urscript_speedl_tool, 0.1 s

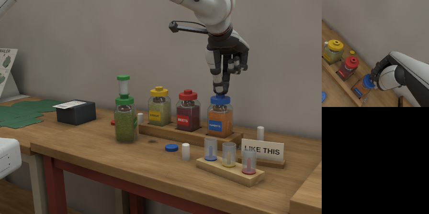R 172 215 1087, 6 99 11, 36 -13 92, 0, tips 23 62 175, 35 72 176, 9 69 176, -14 57 86, -30 57 77. Base. Camera 393, -1 24 97, 100 3 0

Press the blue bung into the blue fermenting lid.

speedl(in_tool([-0.001, 0.023, -0.084, 0.00, 0.00, 0.00]), a=5)
rq_move(255)
set_thumb([0.000, 0.000, 0.000])
set_index([0.000, 0.000, 0.000])
set_middle([0.000, 0.000, 0.000])
set_ring([0.001, 0.001, -0.010])
set_little([0.000, 0.000, 0.000])
set_base([0.000, 0.000, 0.00])
